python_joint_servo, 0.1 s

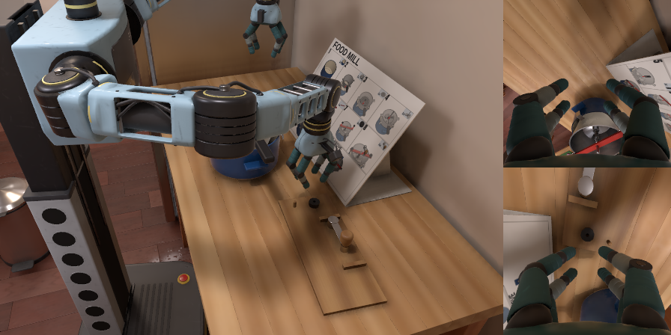R joints 96 30 -108 84 -83 75 32, 525 -131 82, 0 0 -100, -94 -35 0, 30, tips 18 -23 131, 19 23 131, -19 24 131, -19 -23 131. L joints 109 62 -96 103 -79 99 13, 461 287 235, 0 0 -100, 88 -48 0, 52, tips 19 34 131, 19 -34 131, -19 -34 131, -19 34 131. Torso joints 730. Base. Camera 319 -849 680, 7 79 -61, 100 -9 0
right.servo_j([1.676, 0.524, -1.887, 1.474, -1.451, 1.313, 0.560])
right.gripper.move(0.030)
right.move_thumb(0.018, -0.023, 0.131)
right.move_index(0.019, 0.023, 0.131)
right.move_middle(-0.019, 0.024, 0.131)
right.move_ring(-0.019, -0.023, 0.131)
left.servo_j([1.903, 1.084, -1.673, 1.804, -1.376, 1.721, 0.231])
left.gripper.move(0.052)
left.move_thumb(0.019, 0.034, 0.131)
left.move_index(0.019, -0.034, 0.131)
left.move_middle(-0.019, -0.034, 0.131)
left.move_ring(-0.019, 0.034, 0.131)
torso.move(0.730)
base.move(0.000, 0.000, 0.000)

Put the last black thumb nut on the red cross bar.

right.servo_j([1.651, 0.536, -1.902, 1.464, -1.471, 1.285, 0.574])
left.move_thumb(0.019, 0.035, 0.131)
